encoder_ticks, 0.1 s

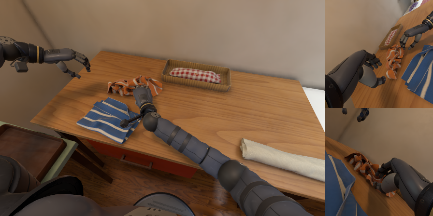R joints 37 -7 -70 78 -32 -40 66, 545 258 897, 55 39 -74, 60 42 68, 18, tips 15 31 124, 21 63 126, 4 63 125, -13 64 121, -27 66 109. L joints 76 88 -81 81 143 -55 -71, 515 484 1022, 25 -24 -94, -67 65 -34, 35, tips 15 -22 124, 21 -72 125, 4 -71 125, -13 -72 121, -28 -74 109. Torso joints 702. Base. Head 15 52. Camera 123 20 1407, 60 16 -79, 26 -97 0
2473,1964,1247,2931,1685,1591,2797,18,15,31,124,21,63,126,4,63,125,-13,64,121,-27,66,109,2910,3047,1128,2973,3675,1426,1242,35,15,-22,124,21,-72,125,4,-71,125,-13,-72,121,-28,-74,109,702,0,0,2048,2218,2639

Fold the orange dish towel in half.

2512,1943,1196,2840,1636,1615,2912,18,15,31,125,21,64,125,4,63,125,-13,64,121,-27,66,109,2909,3046,1127,2972,3674,1425,1241,35,15,-22,124,21,-71,125,4,-71,125,-13,-72,121,-28,-75,109,703,0,0,2048,2218,2640
